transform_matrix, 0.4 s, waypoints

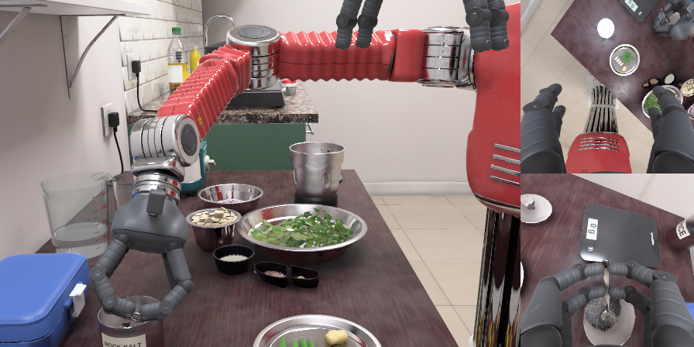R 727 -247 83, 51 40 -76, 80 -54 25, 4, tips 18 -11 131, 18 9 130, -18 9 130, -18 -9 131. L 509 -32 399, 0 0 -100, 0 -100 0, 126, tips 18 74 147, 18 -74 147, -18 -74 147, -18 74 147. Camera 987 246 406, -66 -70 -26, -72 69 -1
right matrix: 0.314 0.802 0.508 0.727 0.741 -0.541 0.398 -0.247 0.594 0.251 -0.764 0.083; gripper: 0.004; thumb: 0.018 -0.011 0.131; index: 0.018 0.009 0.130; middle: -0.018 0.009 0.130; ring: -0.018 -0.009 0.131
left matrix: 1.000 0.000 -0.002 0.509 0.000 -1.000 0.000 -0.032 -0.002 0.000 -1.000 0.399; gripper: 0.126; thumb: 0.018 0.074 0.147; index: 0.018 -0.074 0.147; middle: -0.018 -0.074 0.147; ring: -0.018 0.074 0.147

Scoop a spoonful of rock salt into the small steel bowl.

right matrix: 0.375 0.802 0.464 0.734 0.854 -0.494 0.164 -0.234 0.361 0.335 -0.870 0.078; gripper: 0.000; thumb: 0.018 -0.007 0.129; index: 0.018 0.000 0.125; middle: -0.018 0.003 0.127; ring: -0.018 -0.002 0.126
left matrix: 1.000 0.001 -0.002 0.509 0.001 -1.000 0.000 -0.033 -0.002 0.000 -1.000 0.399
